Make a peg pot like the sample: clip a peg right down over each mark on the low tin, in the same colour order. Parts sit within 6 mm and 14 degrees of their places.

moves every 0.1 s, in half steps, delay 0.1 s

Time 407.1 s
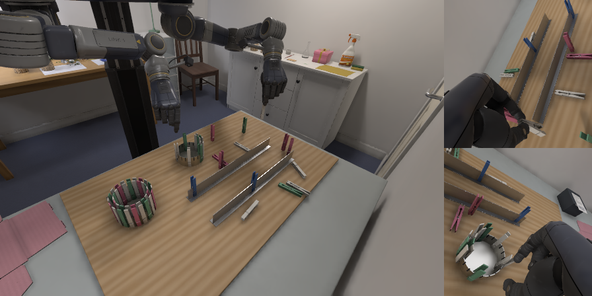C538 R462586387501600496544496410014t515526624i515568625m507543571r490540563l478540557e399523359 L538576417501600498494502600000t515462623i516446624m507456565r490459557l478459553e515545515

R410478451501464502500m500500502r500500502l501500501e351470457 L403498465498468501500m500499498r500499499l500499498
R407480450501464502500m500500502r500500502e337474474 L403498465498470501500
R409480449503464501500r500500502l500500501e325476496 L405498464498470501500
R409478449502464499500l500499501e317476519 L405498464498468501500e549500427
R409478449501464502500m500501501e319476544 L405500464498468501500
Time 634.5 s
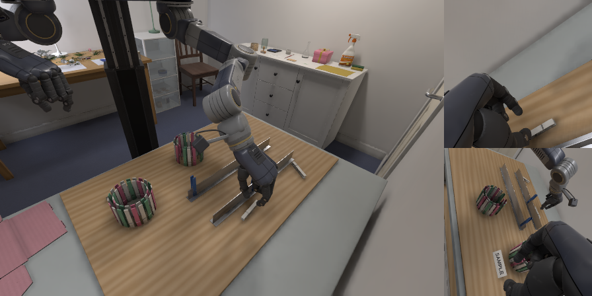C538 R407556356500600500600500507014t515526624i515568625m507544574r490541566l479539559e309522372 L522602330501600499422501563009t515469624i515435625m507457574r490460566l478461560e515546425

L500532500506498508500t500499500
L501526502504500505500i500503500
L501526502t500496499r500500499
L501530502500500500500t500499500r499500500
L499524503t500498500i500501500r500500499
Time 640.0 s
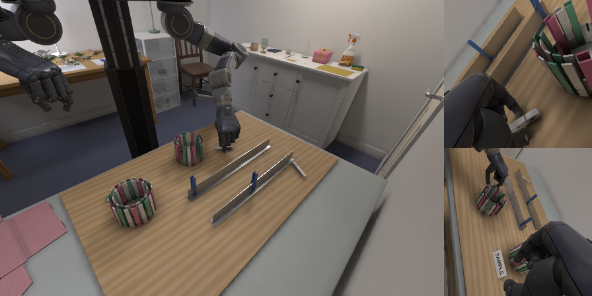C538 R407556356500600500600500507014t515526624i515568625m507544574r490541566l479539559e309522372 L504612397501600495475505597011t515471624i515435625m506456569r490459562l478460556e517559501

L501492502m500500502l500500502
L501486502m500500502r500500502
L501486502497500508500t500499500m500500502r500500502l501500501
L506488504495500515500t500496500m500500502l501500501
L513488505493500525500t500496500m500500502r500501501
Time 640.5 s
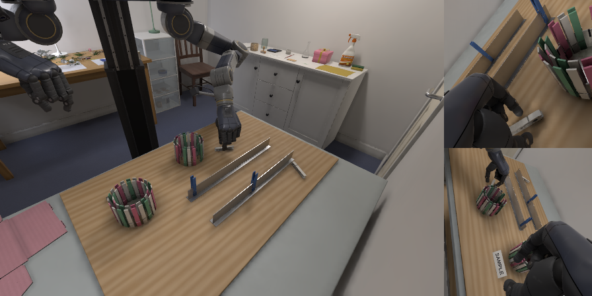C538 R407556356500600500600500507014t515526624i515568625m507544574r490541566l479539559e309522372 L504610397497600494474505597014t515475624i515435625m506456571r490459565l478460558e517558502

L515488505492502532500t500497500m500500502l500501501
L516486506491500534500m500500502
L516486506491498536500
L518486506491500536500
L515488505489500535500e488512512
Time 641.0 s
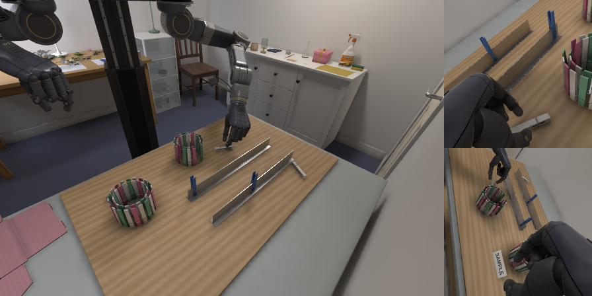C538 R407556356500600500600500507014t515526624i515568625m507544574r490541566l479539559e309522372 L508607398468594487473504596010t515471624i515435625m507456574r490460566l478461560e519548507

L510490504490500528500
L506492504493500520500
L502494504
L498498501500500504500
L498498501
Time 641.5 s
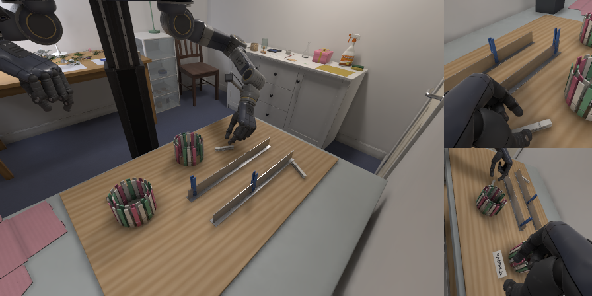C538 R407556356500600500600500507014t515526624i515568625m507544574r490541566l479539559e309522372 L510604398450585482472504596010t515471624i515435625m507456574r490460566l478461560e515553509

hold
hold
hold
L499514498499502503500
L500528496498504505500
L501534497498502505500
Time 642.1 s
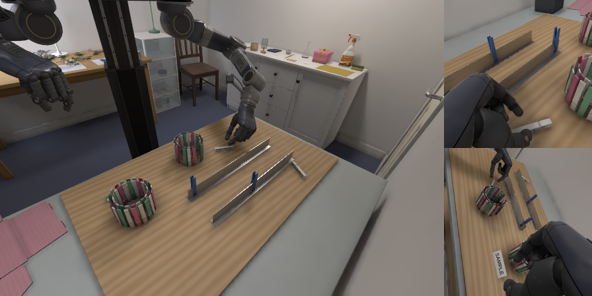C538 R407556356500600500600500507014t515526624i515568625m507544574r490541566l479539559e309522372 L510607398449584482473504596010t515471624i515435625m507456574r490460566l478461560e515554509

L500532500
L499524503e498510494
L499514503
hold
L498506501
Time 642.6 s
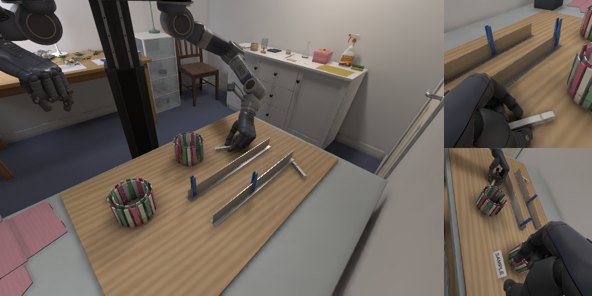C538 R407556356500600500600500507014t515526624i515568625m507544574r490541566l479539559e309522372 L510612398447583481473505596010t516471624i515435625m507456574r490460566l478461560e513559507

Lt498497500i500504500
Lt498496500
Li501505500
Lt498495500i501505500
Lt497495500i500505500
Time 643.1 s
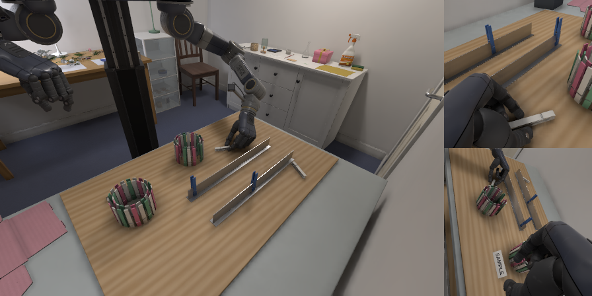C538 R407556356500600500600500507014t515526624i515568625m507544574r490541566l479539559e309522372 L510613398447583482473504596006t518469625i516440625m507456574r490460566l478461560e514559507

Lt497495500i500505500
Lt497493499i500505500
Lt497496499
Lt498493498i501505498r500500499l501500499
Lt498489496i502509496m500500497r500500497l501499498
